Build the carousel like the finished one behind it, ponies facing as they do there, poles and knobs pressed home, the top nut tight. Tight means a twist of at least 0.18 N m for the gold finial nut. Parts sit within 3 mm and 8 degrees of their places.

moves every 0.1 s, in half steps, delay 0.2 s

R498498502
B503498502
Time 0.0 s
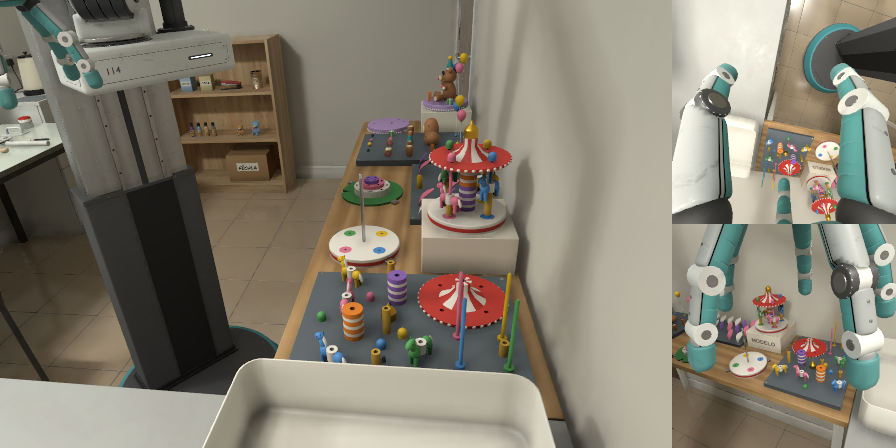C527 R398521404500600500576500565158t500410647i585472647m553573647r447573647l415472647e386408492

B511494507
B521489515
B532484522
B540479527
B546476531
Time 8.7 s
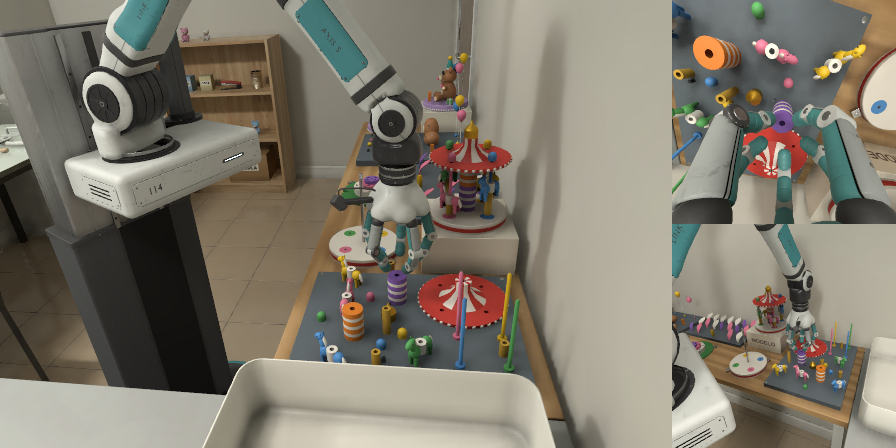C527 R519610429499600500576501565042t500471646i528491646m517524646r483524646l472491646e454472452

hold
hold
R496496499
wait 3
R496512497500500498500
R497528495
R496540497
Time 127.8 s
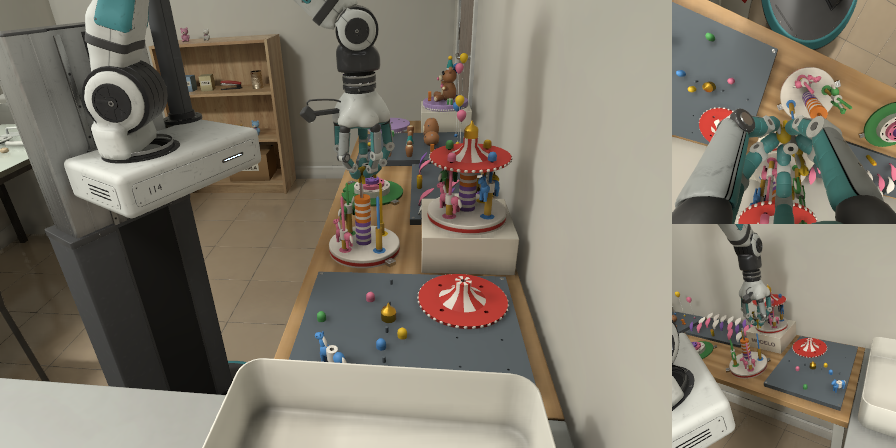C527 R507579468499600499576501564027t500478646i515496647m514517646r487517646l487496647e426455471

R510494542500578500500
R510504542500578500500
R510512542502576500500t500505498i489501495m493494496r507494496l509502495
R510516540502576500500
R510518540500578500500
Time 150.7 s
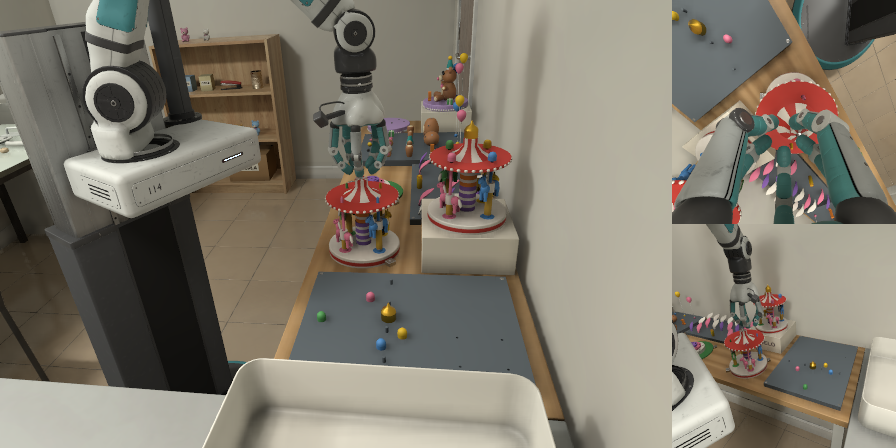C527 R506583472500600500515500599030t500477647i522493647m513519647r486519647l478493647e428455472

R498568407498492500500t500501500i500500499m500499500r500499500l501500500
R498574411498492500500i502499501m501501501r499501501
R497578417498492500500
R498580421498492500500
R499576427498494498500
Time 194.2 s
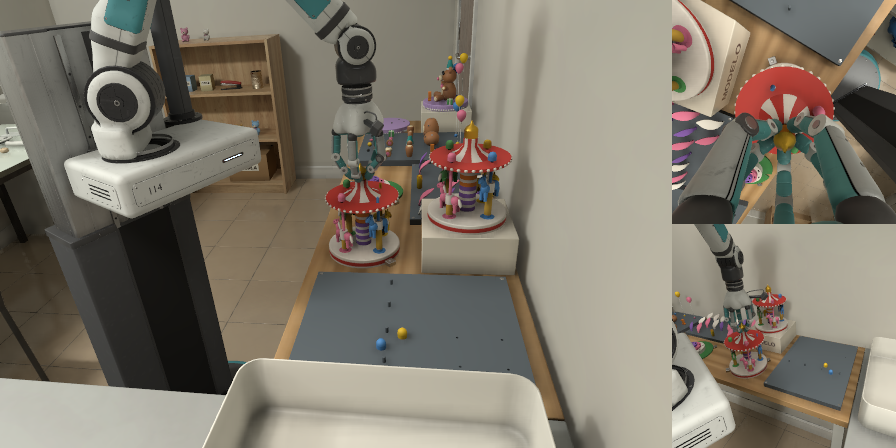C527 R506589483500600500433500574020t500483646i518495647m511515647r489515646l483495646e432457475

R500498500502606500500
R500498500500606500500i480507488
R500498500500606498500
R500498500500606498500
R500498500500606500500
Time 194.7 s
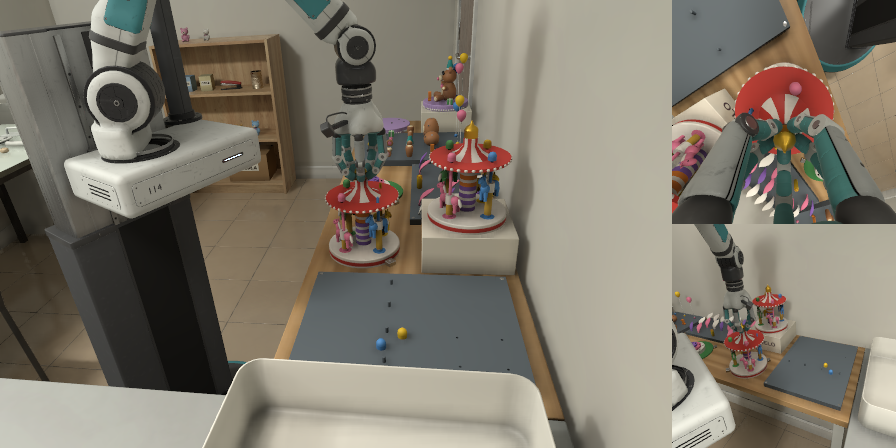C527 R506590483500600500523500597020t500483646i518495647m511515646r489514646l483495646e432457475

R500498500500606500500
R500498500500606498500
R500498500500606498500
R500498500500606498500m488487490l518504490
R500498500500606500500
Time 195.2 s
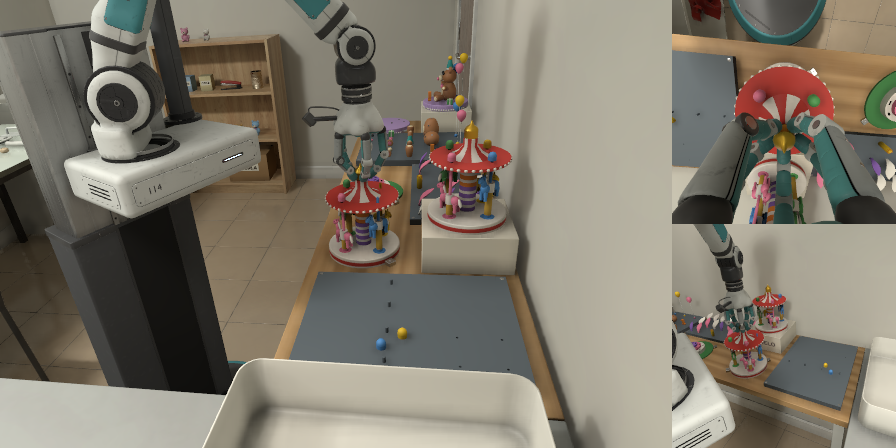C527 R506590483500600499594500535020t500483646i518495647m511514646r489514646l483495646e432457475

R500498500500606500500
R500498500500606498500
R500498500500606498500
R500498498500606498500
R500498498500606498500
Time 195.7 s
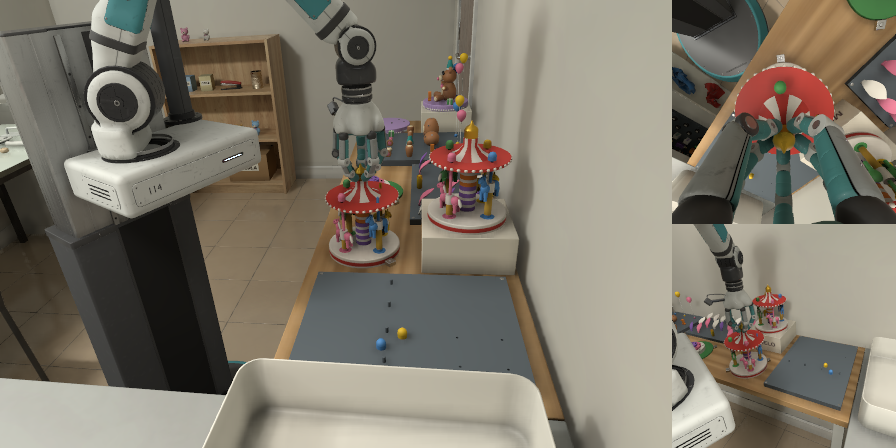C527 R506590484499600500582500442020t500483646i518495647m510515646r489514646l483494646e433457475

R500498498500606498500r512488490l519503489
R500498498500608500500
R500498500500608500500
R500498500500606498500
R498498498500606498500
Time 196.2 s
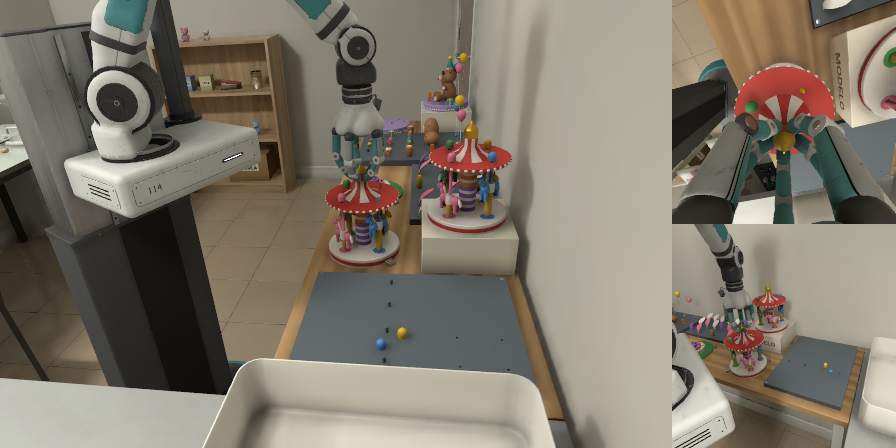C527 R506590484499600500498500400020t500483646i518495647m510515646r489514646l483494646e433457475

R498498498500606500500
R498498498500606500500t500506497i490503495m494493496r507494496l510502495
R498498500500606500500t500501500i499500500m499500500r500500501l501500500
R498498500500594500500t500499500i501500500m500501500r500501500l499500500
R498498500500554500500r499500500
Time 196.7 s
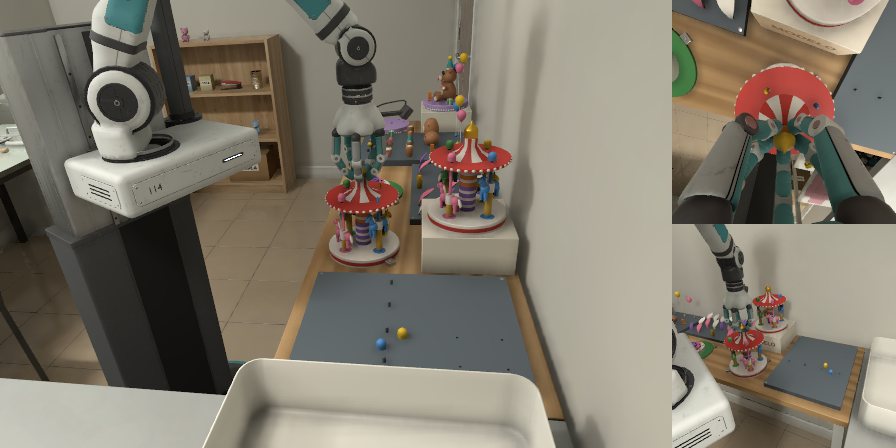C527 R506590484500600500416500446021t500482646i518495647m511516647r488515646l482494647e433457475

Rt500499499i500500499m500500499r499500499l500499499
Rt500499499i501500499m500501499r499500499l499499499
R498498500500488500500t500495499i505499499m502504499r497504499l495498499
R498498500500448500500t500494501i507497500m503505500r497505500l494498500
R498498498500412500500t500495501i505498500m503504500l496498501
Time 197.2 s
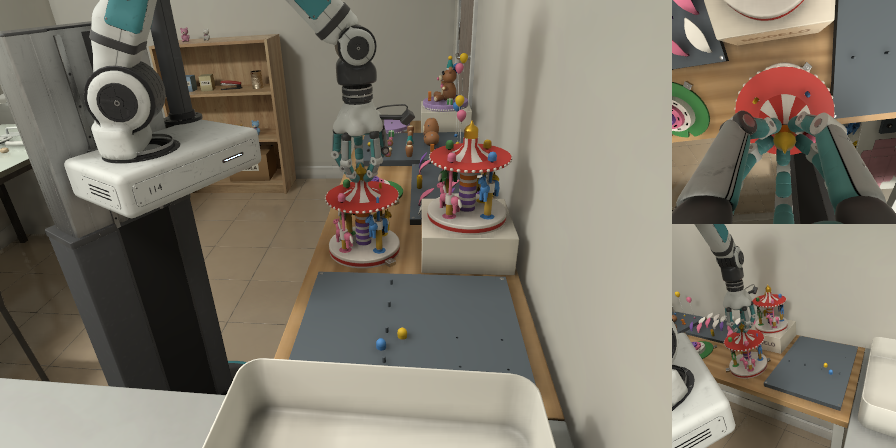C527 R506590484500600500406500466025t500481646i520495647m512517647r487516646l480494646e433457475

R496498497500396500500i502498500m502501501r499502501l498499501
R496498499500394500500m501500500
R498498500500394498500i499500500r501500500
R498498500500394500500i499500500
R498498500500394500500
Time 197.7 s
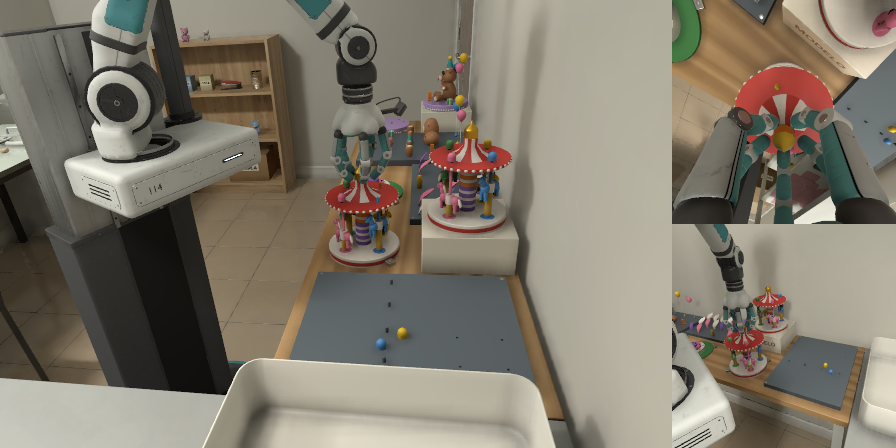C527 R506590484500600500470500405035t500475647i525492647m515521647r484521647l475492647e433457475

R498498500500394500500
R496498497500394500500
R496498497500394500500
R498500500500396500500
R498500500500396500500
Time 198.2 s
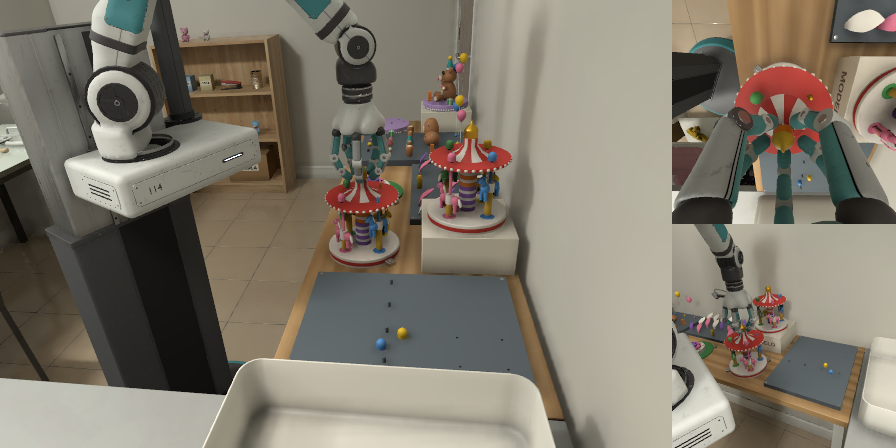C527 R506589483500600500562500422035t500475647i524492647m515521646r485521646l475492647e432457475

R498498500500394500500
R498498500500394500500
R498498500500394500500
R498498500500394500500
R498498498500394500500
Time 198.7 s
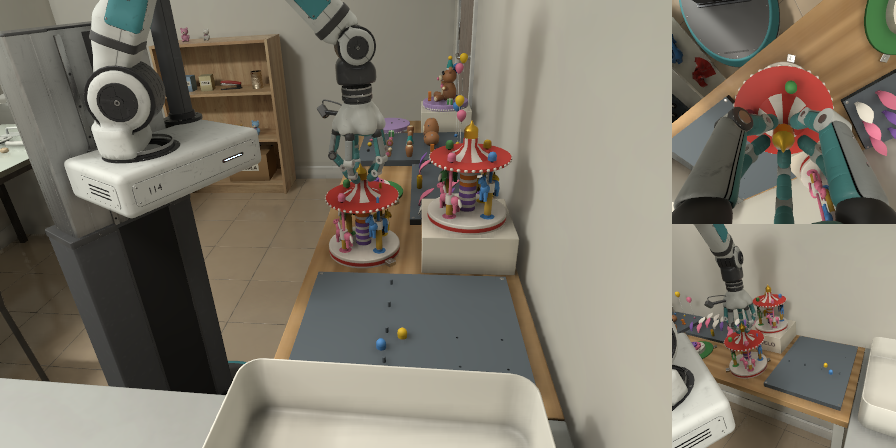C527 R506590484500600500600500507035t500475647i524492647m515521646r485521646l475492647e432457475

R498498498500394500500
R498498500500394500500
R498498500500394500500
R498498500498394500500
R498498500498394500500
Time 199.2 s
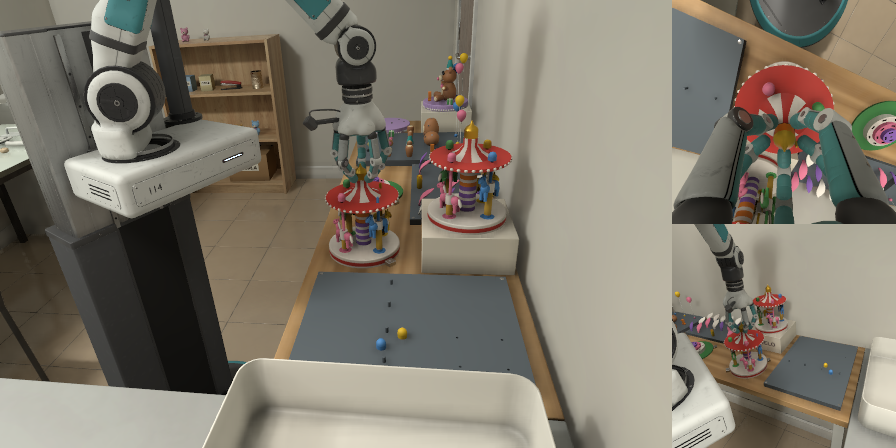C527 R506590483500600500550500586035t500475647i524492647m515521646r485521646l475492647e432457475

R496498499500394500500
R496498499500394500500
R498498500500394500500t500501500i498500500m499499500r500499500l502501500
R498498500500394500500t500505500i495501500m497496500r502496500l505502500
R498498500500394500500l505502500
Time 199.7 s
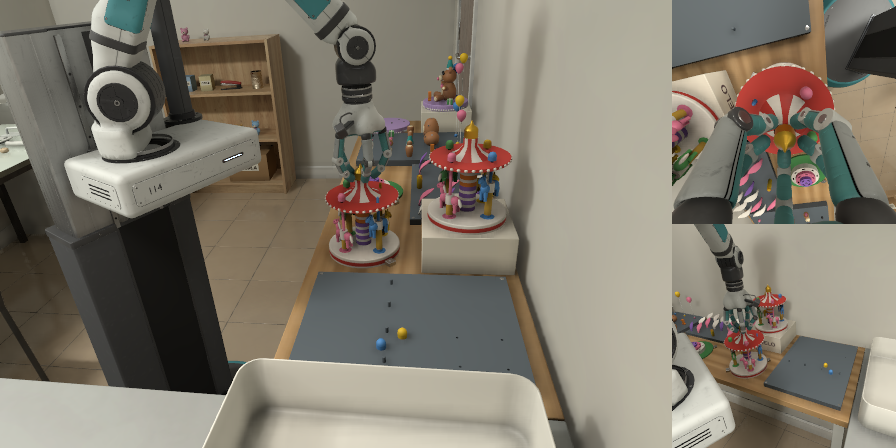C527 R506590484500600500456500590035t500475647i524492647m515521646r485521646l476492647e432457475

R496498499500394500500t500505500i495502500m497496500r503496500l506502500
R496498499500394500500t500505500i495502500m497496500r503496500l506502500
R498498500500410500500t500505500i499500500m500499500r503496500l506502500
R498500500500450500500t500501500m501501500r503496500l502501499
Rt500504498i493502496m496494497r504495497l507502496
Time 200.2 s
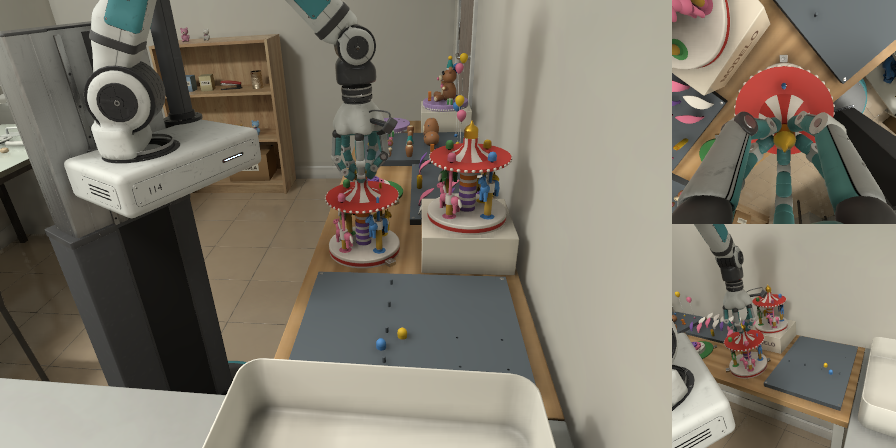C527 R506589484500600500402500519024t500482647i519494648m512517647r488516647l482494648e432457475

Rt500508495i486505493m492488493r508490493l512504493
Rt500511494i484506491m490486492r510488491l515505491
Rt500509495i487505493m493489494r509491493l512504493
R498498500500504500500t500509495i487506493m492489493r510490492l514504492
R498498498500536500500t500512493i484507490m490486491r512487490l517505490
R498498498500576498500i483507490m490485490r512486489
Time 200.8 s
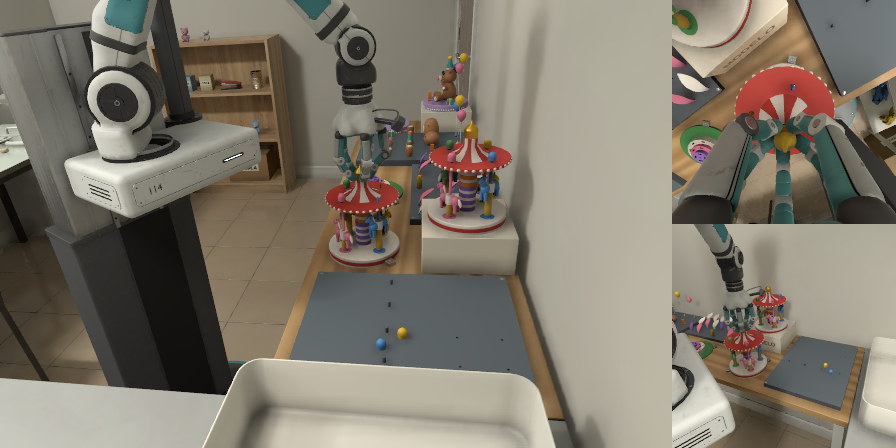C527 R506590484500600500401500512021t500483646i517494646m511516646r488514646l484495647e433457475

R498498500500600498500t500512493i482507489m489485490l518505489
R498496500500608500500t500514492i480508488m488483488r513484487l520505487
R498496500502608500500t500516491i478510486m486481486r515482485l523506485
R498496500500608498500
R498496500500608498500r514482486l522505486
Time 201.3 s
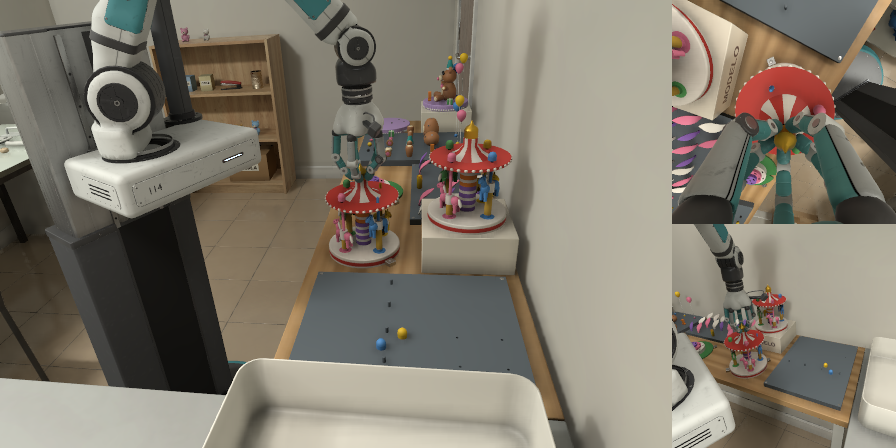C527 R506590483500600500437500577020t500483646i517493646m512515646r489514646l484495646e433457475

R498496500500608500500
R498496502500608500500
R498496502500606498500
R498496502500606498500
R500496502500608498500
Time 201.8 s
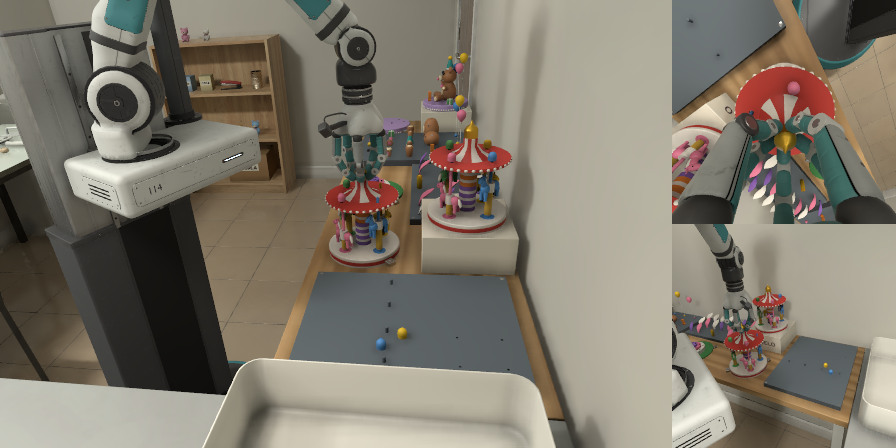C527 R506590483500600499530501595020t500483646i517493646m511515646r489514646l484495646e432457475

R500496502500608500500
R500496502500608498500t500516490i479512486m485482486l522505486
R500496500500608498500
R500496500500608498500
R502496500500608498500
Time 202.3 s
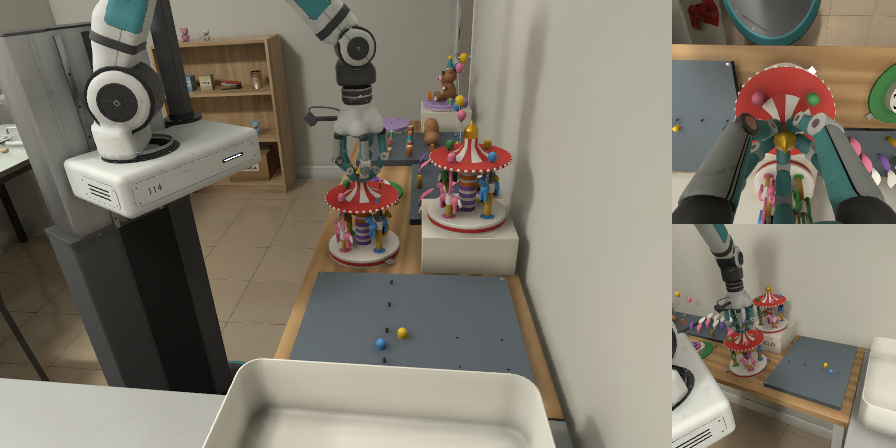C527 R506590483500600499596501528020t500483646i517493646m511515646r489514646l484495646e433457475

R502496500500608498500m485483486l523503486
R502496500500608498500
R502496500500608498500i480516486m482485486r511480486l524499486
R502496500500608498500i481518486m480486486l524497486
R502496500500606498500i482520486m479487486r508478486l525494486
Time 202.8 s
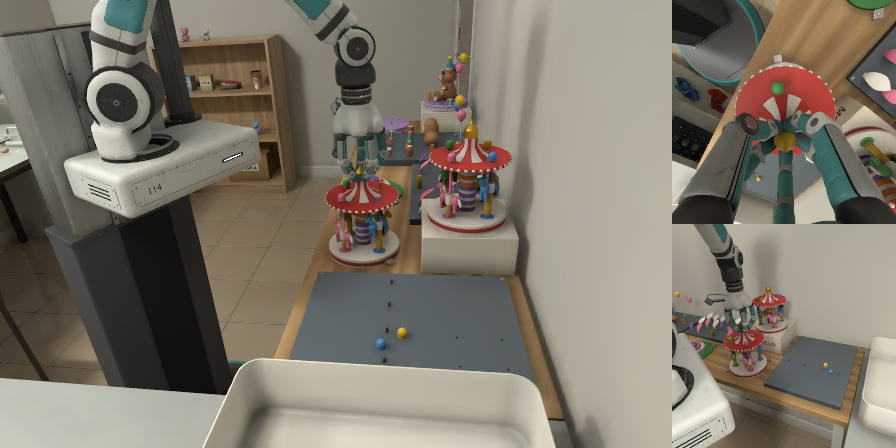C527 R506590483499600499576500436020t500483646i515489646m515512646r492516646l483499646e433457475

R502496498500574498500i483522486m477488486r506477486l526492486
R503496496500534500500i485522487m476490486r504474485l523499486
Ri485518487m476491487r503473485l524502486
hold
Rt500513493i486511490m480493490r504476487l521503488
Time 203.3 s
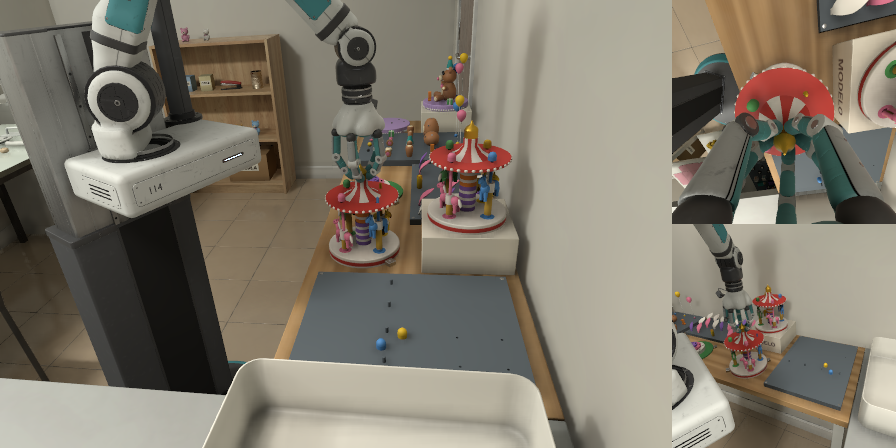C527 R506590484499600500525500403020t500484646i515495645m514511645r493518646l484492647e433457475

Rt500506497i494503497m493496496r504490495l509503495
Rt500501500i500497501m502499500r503501500l500502500
Rt500500499m502499500r502501500l500501500
Rt500500499i501498500m502500500r502501500l500501500
Rt500500499r501501499l500501499
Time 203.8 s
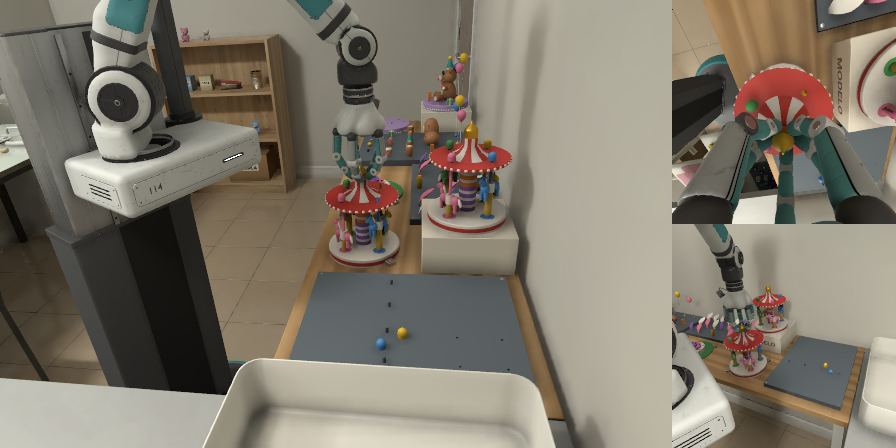C527 R506590484499600500524500403023t500481647i517496646m515512646r491519647l482491648e433457475

Rt500499499i502499499m501502499r499502499l498501499
Rt500496499i506497499m502505500r496504499l494500499
Rt500494500i507497500m501507501r495503500l493501499
Rm500506502r495501501l495501500
Rt500498501i503499501m499505501r496499501
hold
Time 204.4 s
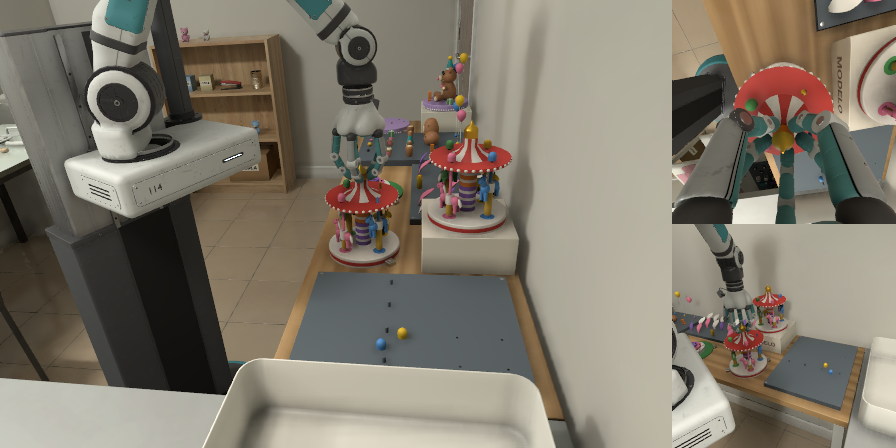C527 R506590483499600500524500403032t500476646i523493646m516517646r488522646l477491646e433457475

hold
hold
R496496499l501500500
R496484499
R498470498
R500446484
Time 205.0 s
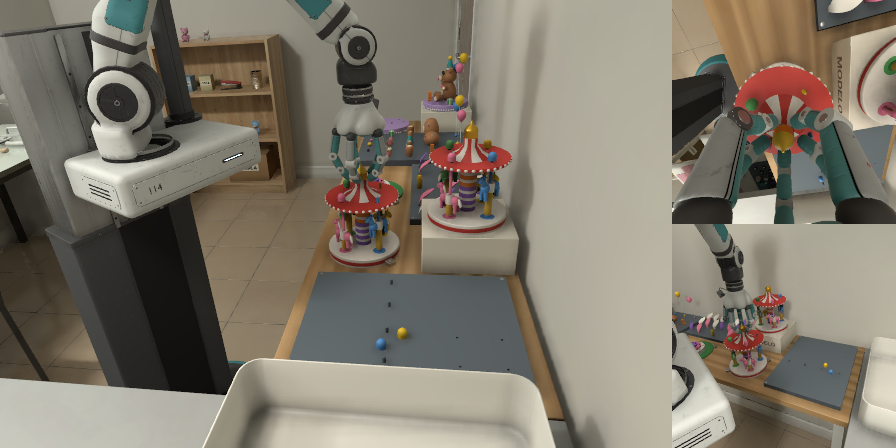C527 R506589483499600500524500403035t500475647i525492646m515520647r485521647l475492647e433457475

R503426466500498500500
R506434432500494500500
R511462403500492500500t500501500m499499500r500499500l501500500
R516496385500492500500t500505500i496501500m497497500r503496500l504502500
R516518383500490500500m497496500
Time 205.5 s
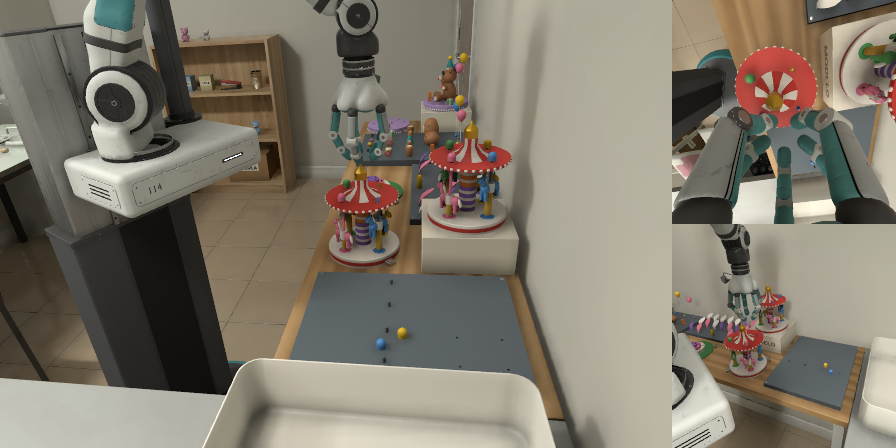C527 R508575470500600500528500404035t500475647i525492646m515520647r485521647l476492647e424454471

R514534385498490500500i496501500
R513546389498490500500t500502499i497501499m498497499r502497499l504501499
R514558395498492500500t500501500i498501500m499499500r500499500l501500500
R511566401498492500500
R510574406498492500500t500499500
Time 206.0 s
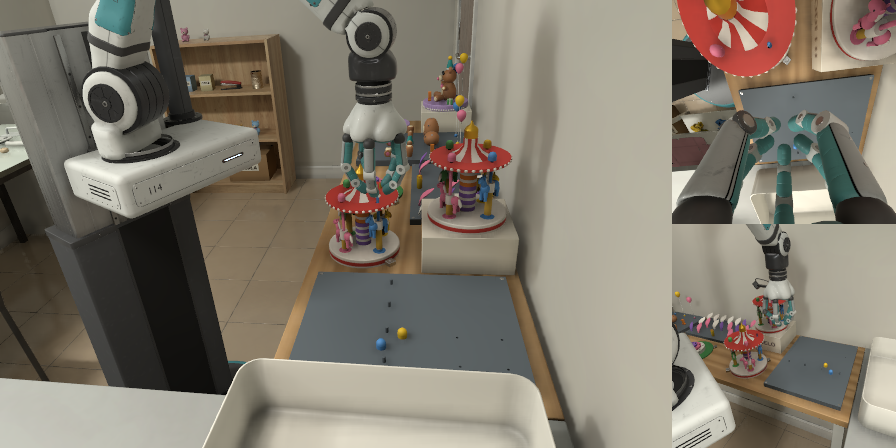C527 R512583443499600500535501406025t500480646i520493646m512516646r488517647l481494646e432457463

R510578410498492498500
R509584414498494498500
R509584416498494500500
R510582421498494500500
R509576427500494498500
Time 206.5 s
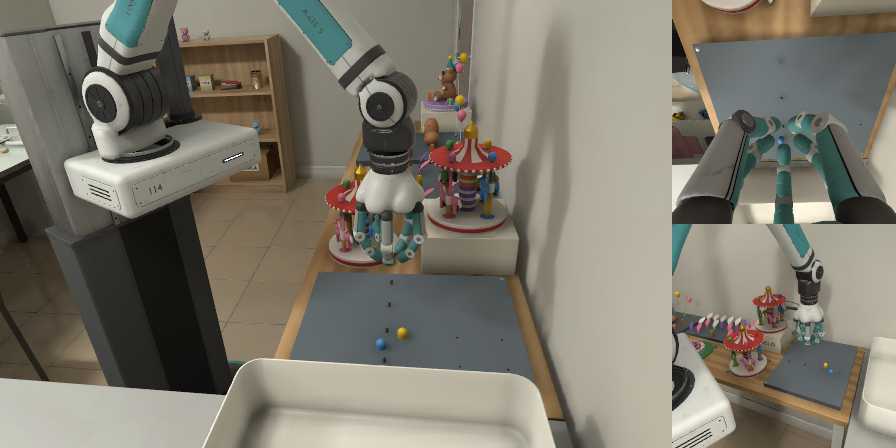C527 R516606416499600500542501409025t500479646i519494646m512516647r488517647l481494647e451471447

R505558444500496498500
R502536464498496500500
R500516484
hold
hold
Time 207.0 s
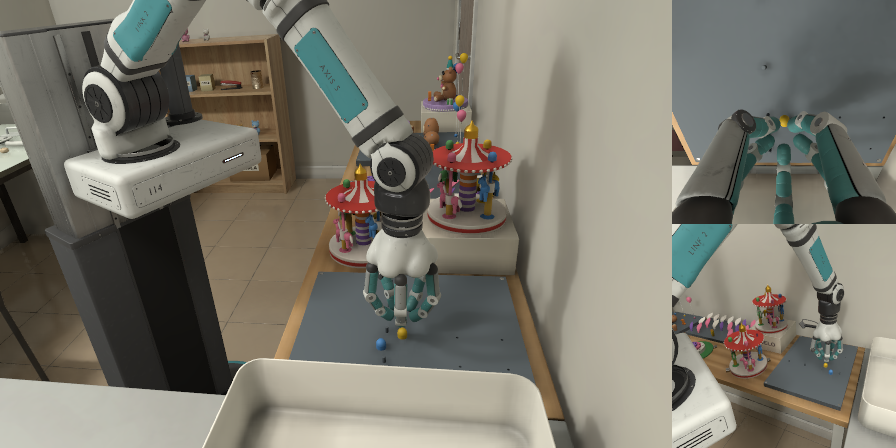C527 R517619403499600500545501411025t500479646i519494646m512516647r488517647l481494647e458481438

R498498500
hold
R498508500500502498500
R498518500
R498528502
R498534502500500498500m499499500r501499500l501500500
R498530500t500504500i496501500m497496500r503496500l504501500
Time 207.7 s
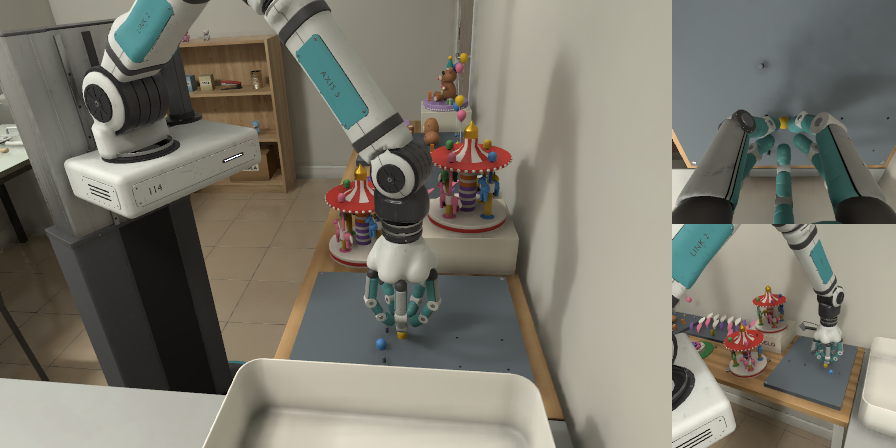C527 R518622403500600500544500410025t500479646i519494646m512516647r488517647l481494647e460483437

R498520498l505501500
R498510500t500504500i495501500m497496500r503496500l505502500
Rt500504500i495501500m497495500r504495500l505502500
Rt500504500i495501500m497496500l505502500
Rt500504501i495502500m496495500r504495500l503501500
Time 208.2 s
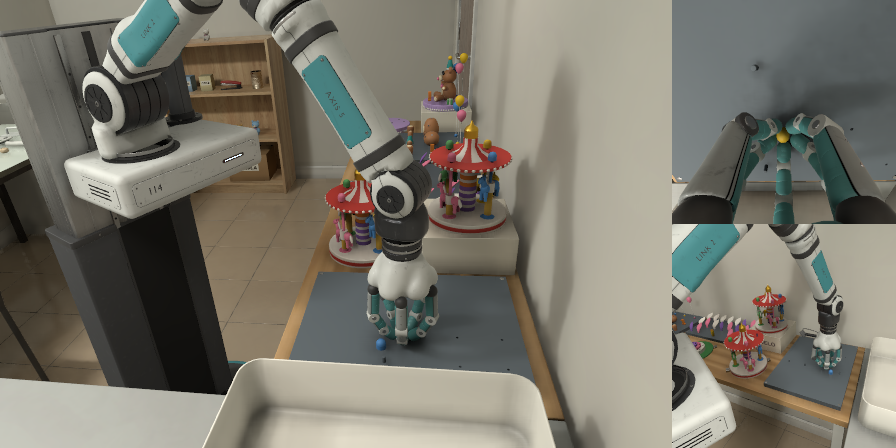C527 R518628403500600500544500410016t500483646i516495647m509512647r491513647l485495647e462486435

Rt500501499i497501498m498497498r502497498l503501498
R496490501t500504497i493503495m495493495r505493495l508503495
R496474501t500507495i488504492m492490492r508490492l513504492
R498444514t500508495m492489492r508490492
R497422534500502500500
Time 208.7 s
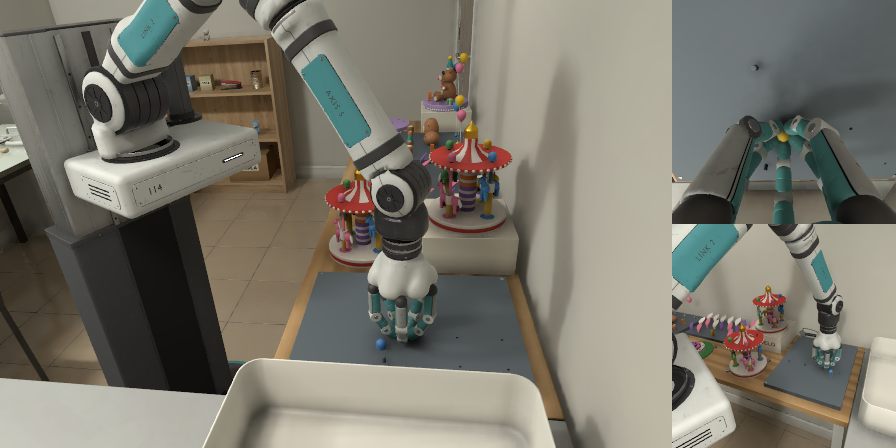C527 R518627404500600500544500410011t500485646i514495647m508510647r492510647l487496647e460485436

R497410558
R496412576500504500500
R497416587
R496420590502504500500
R498422593502504500500
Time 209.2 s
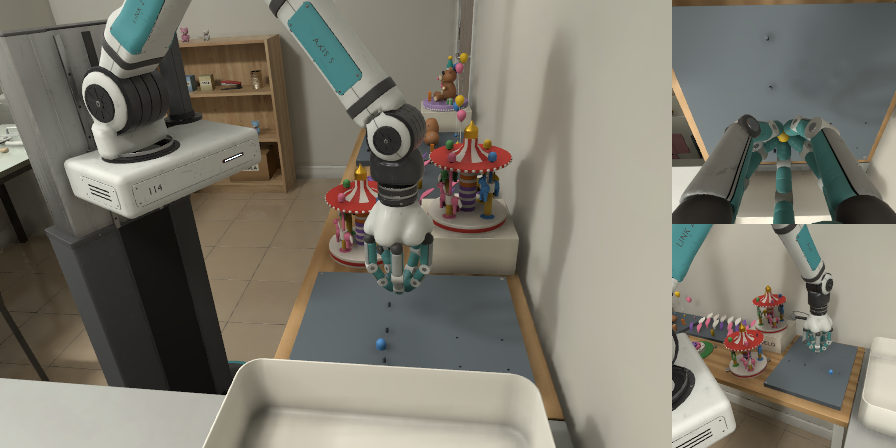C527 R518606417501600499542499409010t500485646i513495647m508510647r493510646l487496647e450470449

R497426595502504500500
R497432601502506500500
R496440605
R495448609500504500500
R495458613500506500500
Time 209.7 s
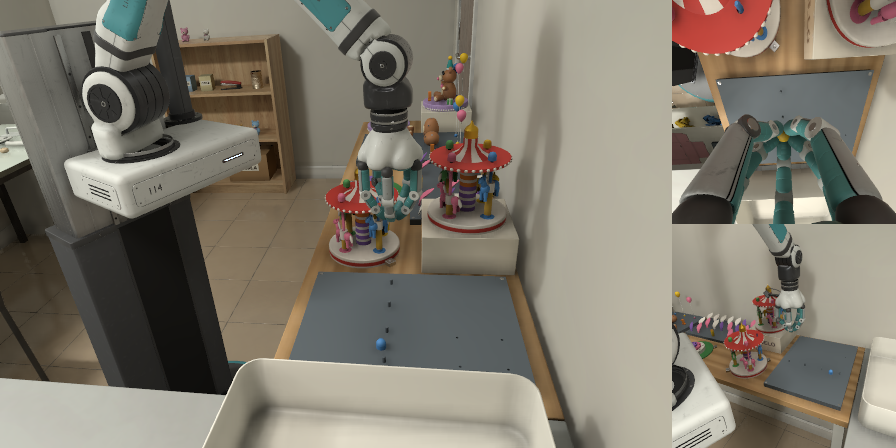C527 R517587443501600500539499408010t500485646i513495647m508510647r493510646l487496647e438460463

R496472615502506500500
R498484617502506500500
R498496619502506500500
R496508617502504500500
R494538590502504500500
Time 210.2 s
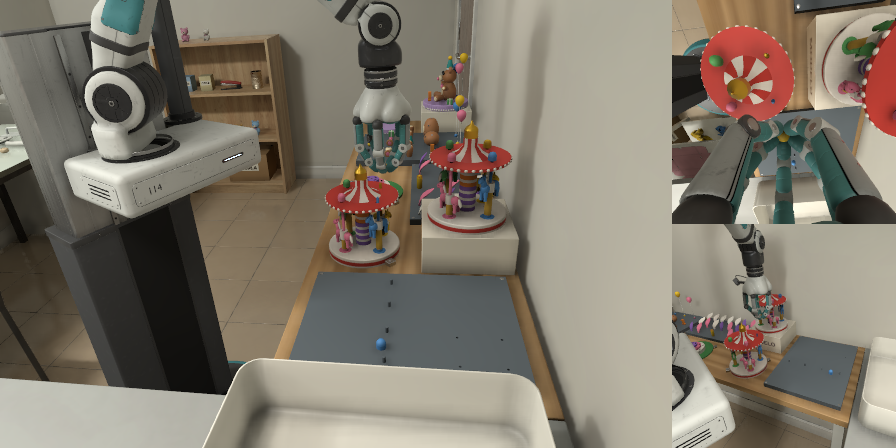C527 R517579474501600499534499406010t500485646i513495647m508510647r493510646l487496647e434457473

R497566556r506491494l512504493
R498568526
R499548508
R496524499
R496508497
